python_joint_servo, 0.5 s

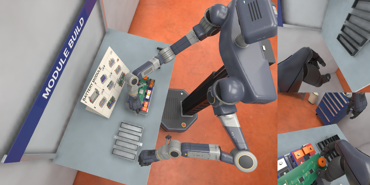R joints -25 54 -24 42 53 -78 -69, 473 185 132, 0 0 -100, -28 96 0, 38, tips 15 20 124, 24 73 125, 6 74 125, -10 40 66, -21 39 60. L joints 103 80 -111 102 34 -32 3, 422 539 192, 15 58 -80, -97 26 0, 13, tips 16 -27 125, 15 -66 125, 6 -43 74, -10 -40 66, -21 -39 60. Torso joints 729. Base. Camera 510 481 1244, -4 -33 -94, -100 -3 5
right.servo_j([-0.432, 0.939, -0.423, 0.727, 0.929, -1.358, -1.199])
right.gripper.move(0.038)
right.move_thumb(0.015, 0.020, 0.124)
right.move_index(0.024, 0.073, 0.125)
right.move_middle(0.006, 0.074, 0.125)
right.move_ring(-0.010, 0.040, 0.066)
right.move_little(-0.021, 0.039, 0.060)
left.servo_j([1.798, 1.394, -1.929, 1.786, 0.597, -0.564, 0.052])
left.gripper.move(0.013)
left.move_thumb(0.016, -0.027, 0.125)
left.move_index(0.015, -0.066, 0.125)
left.move_middle(0.006, -0.043, 0.074)
left.move_ring(-0.010, -0.040, 0.066)
left.move_little(-0.021, -0.039, 0.060)
torso.move(0.729)
base.move(0.000, 0.000, 0.000)

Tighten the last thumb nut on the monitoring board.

right.servo_j([-0.430, 0.935, -0.424, 0.735, 0.927, -1.360, -1.196])
right.gripper.move(0.029)
right.move_thumb(0.015, 0.025, 0.124)
right.move_index(0.024, 0.068, 0.125)
right.move_middle(0.006, 0.069, 0.125)
right.move_little(-0.021, 0.038, 0.059)
left.move_thumb(0.015, -0.027, 0.125)
